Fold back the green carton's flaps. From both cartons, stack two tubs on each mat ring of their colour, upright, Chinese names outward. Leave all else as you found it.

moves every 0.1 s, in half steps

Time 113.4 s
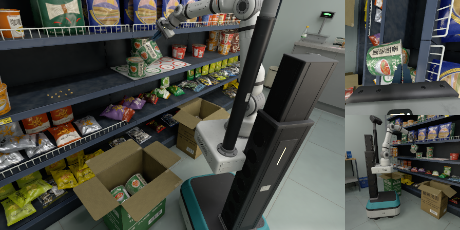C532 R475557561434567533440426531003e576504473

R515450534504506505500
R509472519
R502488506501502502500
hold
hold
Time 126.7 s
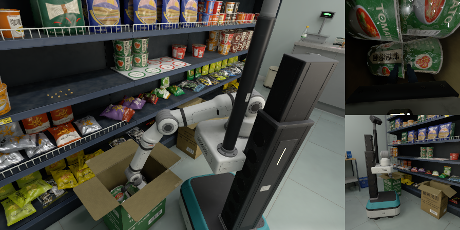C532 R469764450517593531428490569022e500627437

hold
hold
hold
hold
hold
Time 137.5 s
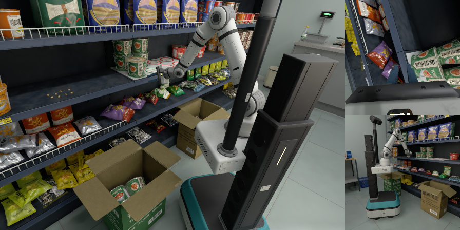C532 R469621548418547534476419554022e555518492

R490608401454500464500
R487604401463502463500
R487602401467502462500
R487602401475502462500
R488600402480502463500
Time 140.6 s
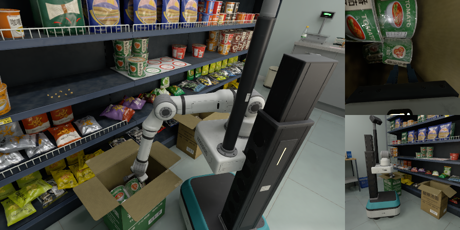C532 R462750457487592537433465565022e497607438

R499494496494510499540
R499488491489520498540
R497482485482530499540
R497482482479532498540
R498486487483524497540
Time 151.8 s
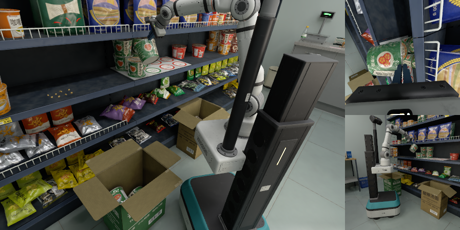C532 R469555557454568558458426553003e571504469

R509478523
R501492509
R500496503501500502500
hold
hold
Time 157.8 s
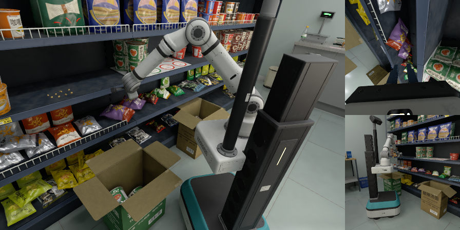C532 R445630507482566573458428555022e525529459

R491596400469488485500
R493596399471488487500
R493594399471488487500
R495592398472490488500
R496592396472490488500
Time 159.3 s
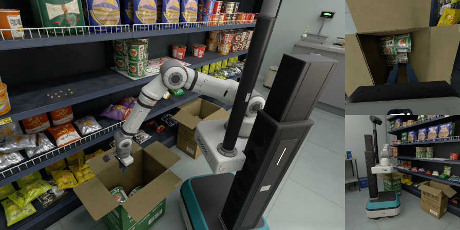C532 R447704430491599513430485569022e503567433

R513604451490496500500
R507608472494498499500
R503612490
R500612497
R501606502498500501500
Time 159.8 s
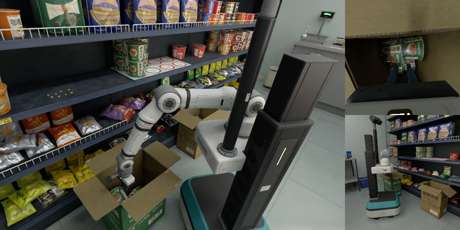C532 R448733424492599509428488569022e499592429

R501594502
R501566502
R500538500
R498514501
R501506502
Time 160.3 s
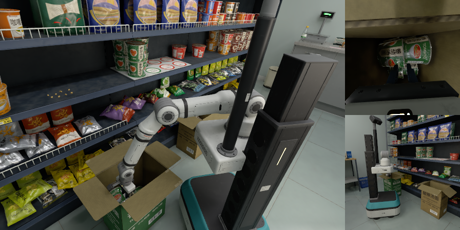C532 R448745425491599509428488569022e499607429

hold
hold
R498510501
R494524502499500498500
R492544506498502497500
R492556506496502498500
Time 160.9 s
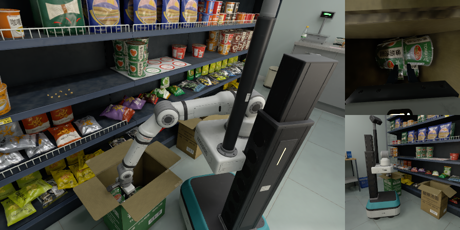C532 R447750425492599508429489569022e499613430

R495558506
R495550504
R497538502500500500500
R498530501
R498520501
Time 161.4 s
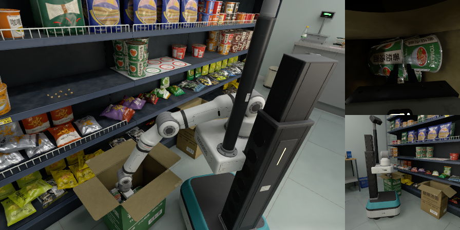C532 R446762426493600507429490570022e501627432

R498514501
R500512503500500500477
hold
R501506502
hold
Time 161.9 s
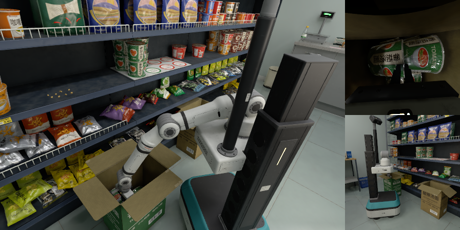C532 R446763426493600507429491570006e502629432

hold
hold
hold
hold
R503506500
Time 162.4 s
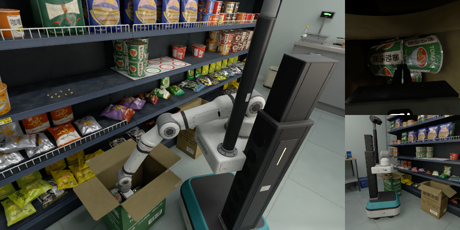C532 R446763426493600507429491570004e502628432

R503504500
R503492500
R503478500
R500454500
R500434500
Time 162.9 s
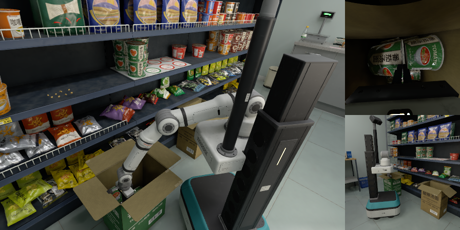C532 R446757426493600507429490570004e500623432

R498420501
R500414503499500498500
R500410503
R499410506
R498404511505502504500
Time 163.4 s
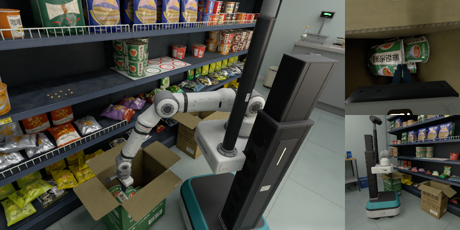C532 R446735427493600506429491570004e498600432

R496396515510502507500
R495388521515500514500
R495382524520500517500
R498378524523500521500
R499376518524500522500
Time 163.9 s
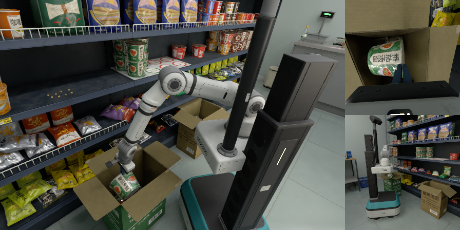C532 R445705433479595522432469567004e502572430

R503374510525500524500
R508372501525500524500
R513372491525500524500
R516374488523500525500
R512382503521498522500
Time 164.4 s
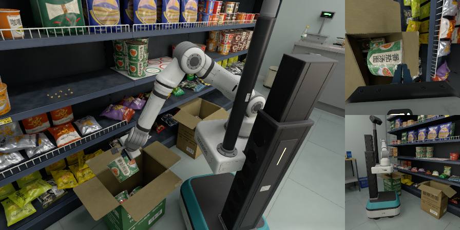C532 R448672432459581541442442557004e516547424

R506392528516498518500
R499408563509498513500
R498420588505498506500
R498428606502496503500
R501432613
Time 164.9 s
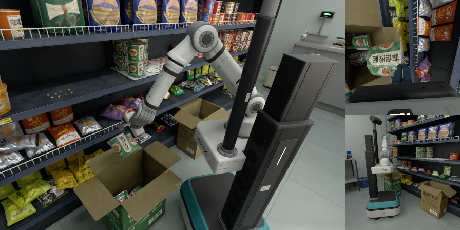C532 R448650452451575544445434552003e526530435

R508434616501498502500
R515434615502498503500
R522434615502496503500
R526436614
R534438614504498502500
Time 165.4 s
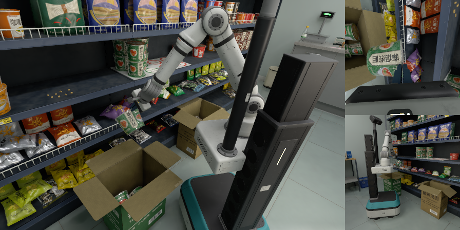C532 R453634482449574543445433550003e538518452

R540440612
R546440610502500503500
R550440609502500503500
R556440608502500503500
R559442605502500503500
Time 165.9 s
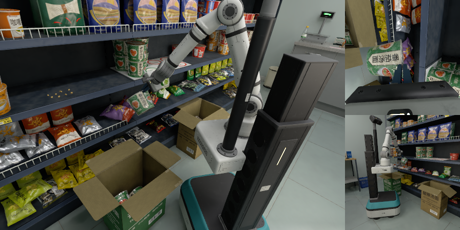C532 R466619511447572544446431548003e555509464

R563442603504500505500
R564442602
R566442600504500502500
R566442600504502502500
R567444599504502502500
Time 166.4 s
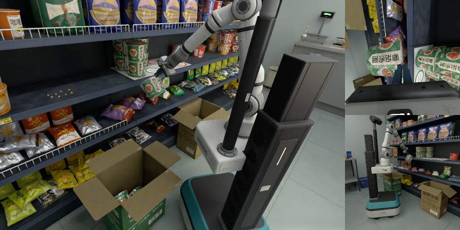C532 R483604538445570546448428546003e572504468

R566442600502502503500
R561442604502500503500
R553440607
R546440610503498500500
R540442612504498502500
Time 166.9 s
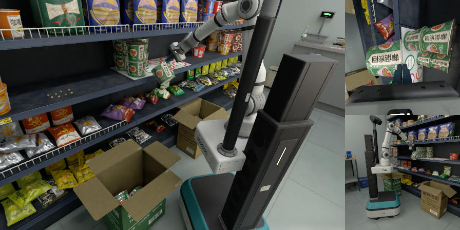C532 R498589565443568546448427544003e579503472

R532444615504496502500
R521446613504494502500
R513454602502492503500
R507464581504494505500
R503476552504496502500
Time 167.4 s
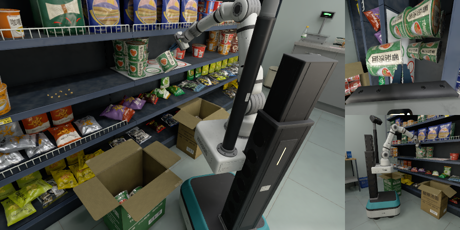C532 R503578591440566544447425540003e578508486

R500486527503498500500
hold
R501498504
hold
hold
R488502507501500502500
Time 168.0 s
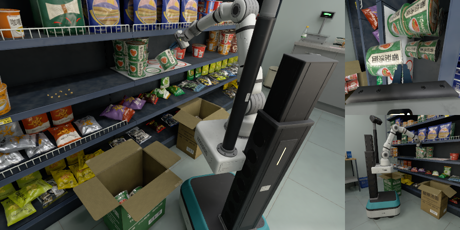C532 R502577593439566544447425539003e577509489

R474504519502500503500
R454512536505500506500
R443516547507500510500
R440520546509500513500
R446520542511500515500
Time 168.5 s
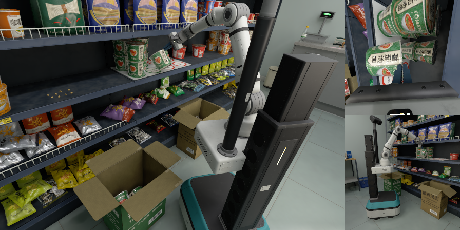C532 R491581602435560547451420535003e571515498

R465520530509500513500
R483520520508500511500
R493518510
R498518501504500505500
R504514492505500506500
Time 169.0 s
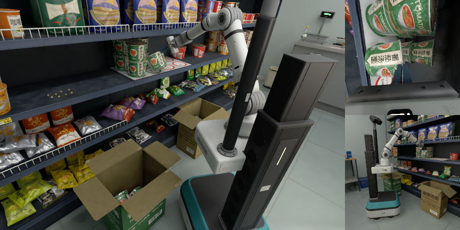C532 R486586607431552550458414530004e567519503

R512516486505500511500
R517520483508498514500
R522526479511498519500
R527530476515498524500
R531534475516500525500
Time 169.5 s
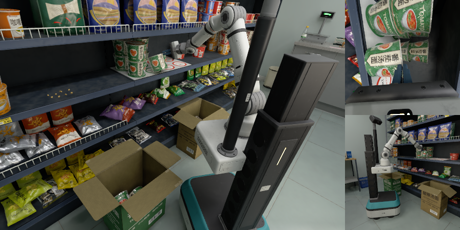C532 R491589602424534555472406520004e571517502

R532536476517500527500
R531536478519500526500
R525532484516500523500
R516526491513500518500
R496516505508498511500
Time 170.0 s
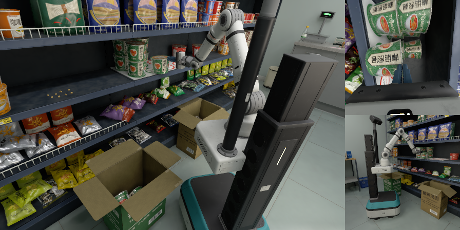C532 R499596597419507559494400505004e571521508

R477508516505498506500
R460504529502494503500
R453502537502492503500
R455506537502492503500
R464508532504494505500
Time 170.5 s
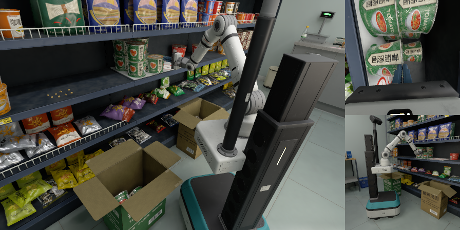C532 R490597605416502555498400501003e566529515

R479510518504496505500
R491508509504498505500
R498504501
R498502501
hold
hold
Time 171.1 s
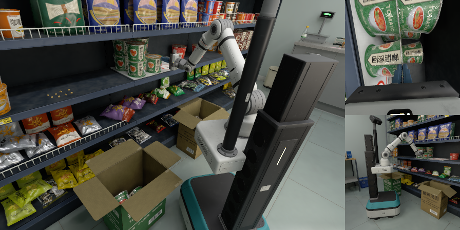C532 R487599607415498553502400499003e564533519

R500500500500500500500
hold
hold
hold
R500500500500500500513
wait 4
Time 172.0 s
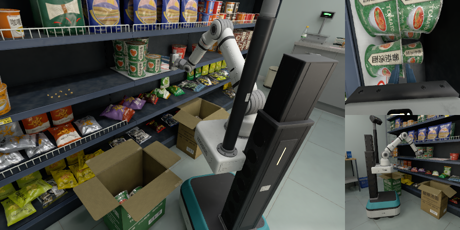C532 R487599607415498553502400499016e564533519

hold
R502500499
R505500496
R514498492
R530492480499500498500
R538494465496500498506
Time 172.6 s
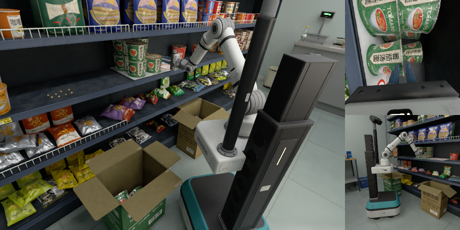C532 R490599606415499553501400500016e566531517

R526504447490496497500
R499528434482494493500
R467556425473492490500
R448576414469490488500
R440588408467488485500
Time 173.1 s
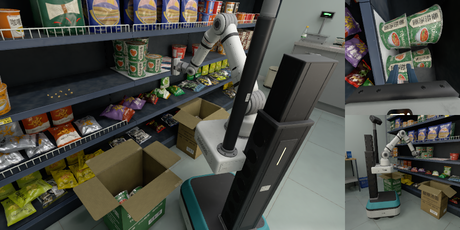C532 R488608588413513547494402517022e564526511

R445586404465488483500
R450584401467490482500
R453584398467490482500
R456584396469490481500
R459580393469490478500
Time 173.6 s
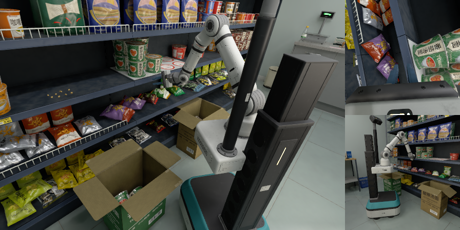C532 R474630562413539532477413543022e554528506

R464580390471492477500
R469580389472492476500
R473580388474492474500
R478578388476494470500
R482578387478494469500
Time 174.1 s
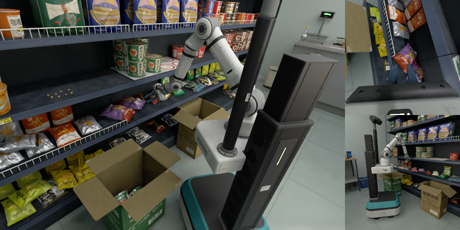C532 R466652534424563514456433560022e541531499

R484576386480494470500
R485576387483496470500
R484576386485496469500
R485574387488498467500
R486574389494498468500
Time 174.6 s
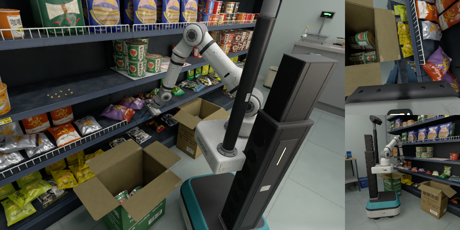C532 R462672504444583501439458567022e526537487

R483572389498498470500
R479570389500500470500
R474568393504502472500
R471564395507502475500
R468558402509502481500
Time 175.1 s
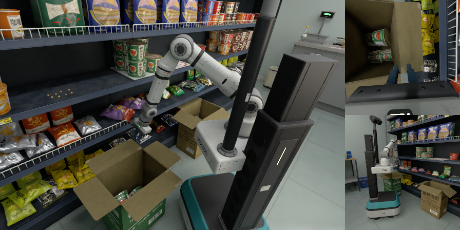C532 R456690476467594503431473567022e511549467

R466550409511502487500
R462550407513502491500
R456550399517504493500
R451548392518504497500
R451544392516504501500
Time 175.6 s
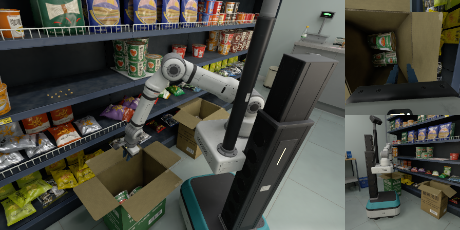C532 R445703450476596516430471566022e502565444

R458550405514504502500
R467560420511504505500
R479580451
R491596477502500503500
R496610495
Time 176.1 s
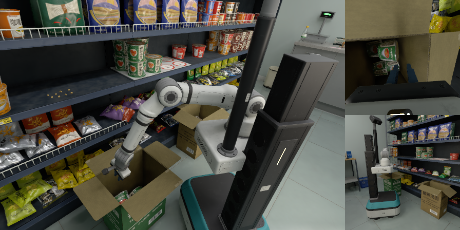C532 R438721433475593525433464565022e499587429

R499612498
R501608502
R501598502
R501572502
R501542502
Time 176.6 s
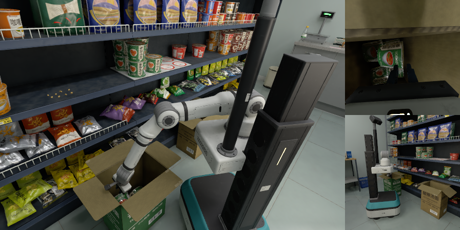C532 R438747433474593525433464565022e499613428

R498516501
hold
R500500500
hold
R500500500
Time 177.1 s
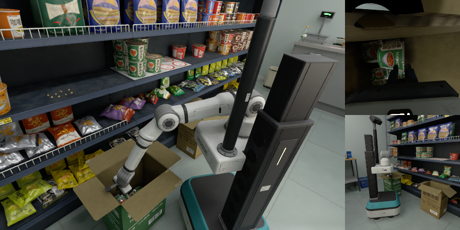C532 R438749433474593525433464565022e500615429

R495510504503504498500
R491522509505506496500
R488538511508508494500
R486550515507510492500
R488552514505508494500
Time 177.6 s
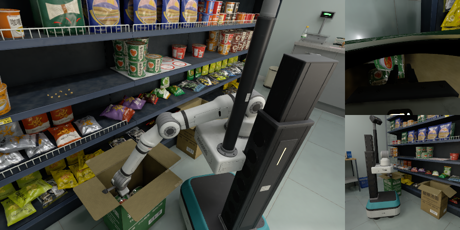C532 R435756435479593530435464567022e502628429

R491546514
R491536511
R494530512500500500500
R496520508
R499514506500500500478
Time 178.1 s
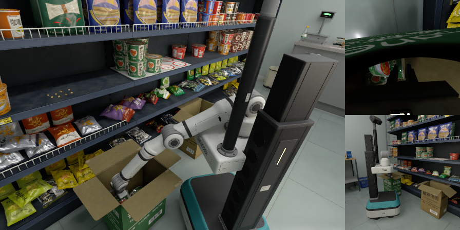C532 R433765438482593532436464568022e508644432

R500510503
hold
R501508502
hold
hold
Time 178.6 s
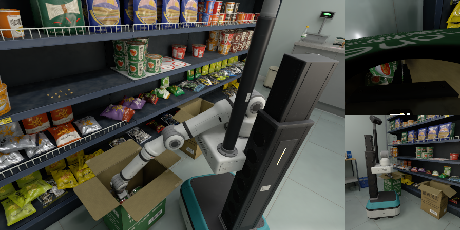C532 R433765438481593532436464568003e509645432

hold
hold
hold
R502510503
R504506502
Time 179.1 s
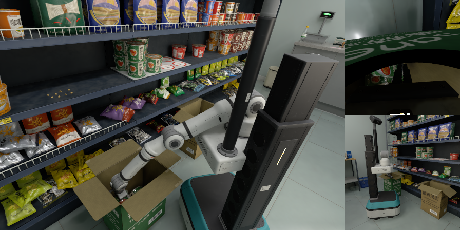C532 R433765438481593532436464568004e508645432

R506498501500500500500
R506484498
R509462491501500502500
R515438487502500503500
R523422484504500505500
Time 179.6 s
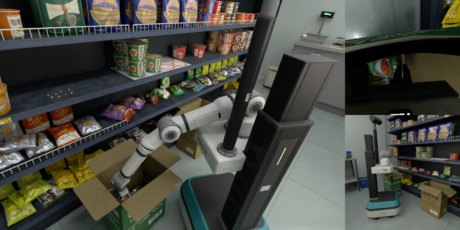C532 R436756436479592533437462567004e503631430

R525412484505500504500
R525402487504500502500
R521392492502500503500
R516384498
R511378502501500502500
